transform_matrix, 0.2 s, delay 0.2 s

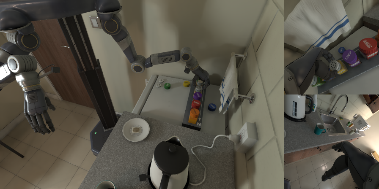R 425 -158 302, 0 0 -100, 100 0 0, 96, tips 15 -12 123, 21 106 124, 4 106 125, -13 107 122, -28 104 102. L 346 645 128, 0 0 -100, -64 -76 -1, 33, tips 15 -21 124, 24 -70 126, 6 -69 125, -10 -42 56, -22 -41 52. Base. Camera 910 113 791, -68 18 -71, 32 94 -7
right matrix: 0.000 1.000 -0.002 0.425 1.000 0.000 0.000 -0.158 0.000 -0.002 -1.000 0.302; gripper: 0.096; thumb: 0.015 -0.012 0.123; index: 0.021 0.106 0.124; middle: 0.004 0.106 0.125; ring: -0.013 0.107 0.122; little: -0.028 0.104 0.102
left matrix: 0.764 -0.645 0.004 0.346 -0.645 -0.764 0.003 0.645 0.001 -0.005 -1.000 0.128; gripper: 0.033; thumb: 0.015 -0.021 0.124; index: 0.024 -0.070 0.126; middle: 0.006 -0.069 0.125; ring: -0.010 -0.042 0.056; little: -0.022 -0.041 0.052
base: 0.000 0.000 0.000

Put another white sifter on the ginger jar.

left matrix: 0.765 -0.644 0.004 0.345 -0.644 -0.765 0.002 0.645 0.002 -0.004 -1.000 0.124; gripper: 0.019; thumb: 0.015 -0.023 0.124; index: 0.024 -0.069 0.126; middle: 0.006 -0.068 0.125; ring: -0.011 -0.042 0.056; little: -0.022 -0.042 0.052
